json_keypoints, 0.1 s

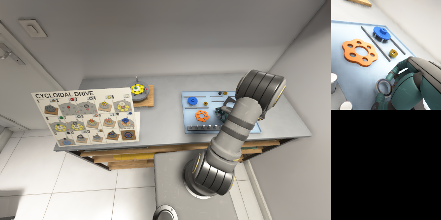R 366 -205 17, -7 22 -97, 96 29 0, 17, tips 14 19 91, 14 59 92, 5 37 56. Base. Head -6 57. Camera 10 151 690, 55 -6 -83, -10 -99 0
{"arm": {"points": [374.0, -231.0, 133.3, 348.2, -210.0, 16.5, 383.3, -199.4, 16.5], "thumb": [14.1, 18.5, 90.6], "index": [14.2, 58.7, 91.9], "middle": [5.4, 36.8, 56.2]}, "base": [0.0, 0.0, 0.000], "head": [-0.103, 0.987]}

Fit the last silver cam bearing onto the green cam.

{"arm": {"points": [374.8, -231.1, 144.0, 350.2, -209.7, 27.3, 382.7, -199.8, 27.2], "thumb": [13.9, 19.4, 90.1], "index": [14.6, 55.4, 91.1], "middle": [5.4, 36.8, 56.5]}, "base": [0.1, -0.1, 0.000]}
